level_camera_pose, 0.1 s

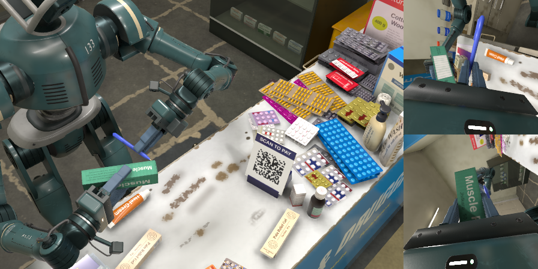R -143 826 638, 56 -13 82, -4 98 18, 47. L -120 854 750, -65 56 -51, 41 83 37, 9. Base. Camera 1955, 2 73 68, 100 -3 0
R464707410556487582496598518047 L470714437435556449541583537009 B500500500

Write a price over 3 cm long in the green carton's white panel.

R464707410556487582496598518044 L466712434430552451545585527006
